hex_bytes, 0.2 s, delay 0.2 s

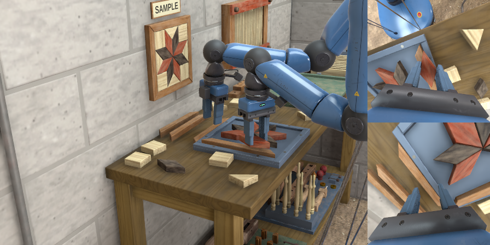R 74 514 1381, -5 100 8, 55 9 -83, 47. L 188 506 1176, 0 100 0, -88 0 -47, 39. Base. Camera 580, -1 36 93, 100 4 0

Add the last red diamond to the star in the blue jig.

7C969082786F7B76858086DC7D380280E7F7BC9A13800800800
